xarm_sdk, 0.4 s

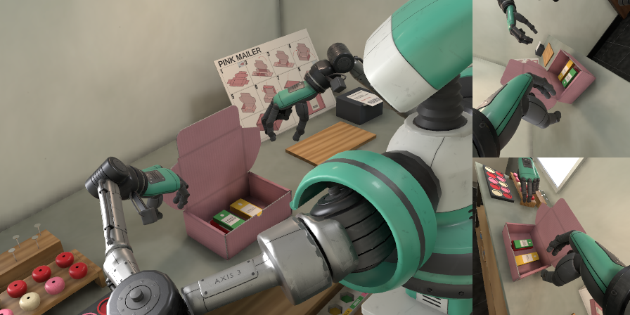R 456 -110 231, 11 12 -99, 68 71 16, 40, tips 15 19 124, 24 74 125, 6 74 125, -10 40 66, -21 39 59. L 517 206 167, 35 -20 -92, 11 98 -17, 36, tips 15 -21 124, 24 -72 125, 6 -73 125, -10 -40 66, -21 -39 59. Base. Camera -283 690 808, 65 -57 -50, -69 -72 -9
right.set_servo_cartesian([455.5, -110.1, 231.3, 170.5, -0.3, 136.4])
right.set_gripper_position(356)
right.move_thumb(15.1, 19.1, 124.4)
right.move_index(23.8, 74.4, 125.5)
right.move_middle(6.4, 74.2, 125.4)
right.move_ring(-9.6, 40.3, 66.1)
right.move_little(-21.5, 39.1, 59.3)
left.set_servo_cartesian([517.4, 206.4, 167.4, -169.4, 21.2, 177.4])
left.set_gripper_position(317)
left.move_thumb(14.9, -21.4, 124.2)
left.move_index(23.6, -72.0, 125.3)
left.move_middle(6.1, -72.6, 125.3)
left.move_ring(-9.5, -40.1, 66.1)
left.move_little(-21.4, -38.6, 59.3)
base.move(0.0, 0.0, 0.0)

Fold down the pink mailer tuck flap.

right.set_servo_cartesian([497.1, -75.6, 283.9, 163.5, 0.3, 121.2])
right.set_gripper_position(357)
right.move_thumb(14.9, 18.8, 124.6)
right.move_index(23.8, 73.7, 125.5)
right.move_ring(-9.7, 40.2, 66.4)
right.move_little(-21.1, 38.4, 59.3)
left.set_servo_cartesian([517.6, 206.4, 167.4, -169.4, 21.2, 177.4])
left.set_gripper_position(321)
left.move_thumb(15.0, -21.9, 124.5)
left.move_index(23.6, -72.1, 125.3)
left.move_middle(6.0, -72.7, 125.4)
left.move_ring(-9.6, -40.1, 66.1)
left.move_little(-21.0, -38.5, 59.0)
base.move(0.1, 0.2, 0.0)
